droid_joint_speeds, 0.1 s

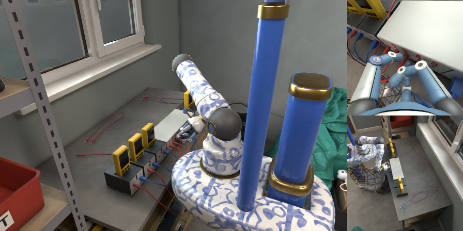R joints 35 64 -41 113 83 93 -36, 355 -237 815, 61 56 -56, 12 -76 -63, 17, tips 0 -13 142, -18 -10 95, -10 13 146. Torso joints 529. Base. Camera -125 697 1501, 42 -78 -47, -89 -46 -4

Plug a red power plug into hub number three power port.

[0.00, 0.00, 0.00, 0.00, 0.00, 0.00, 0.00, 0.80, 0.000, -0.054, -0.022, 0.000, 0.000, 0.000, -0.022, 0.004, 0.004, 0.000, 0.000, 0.000, 0.00]
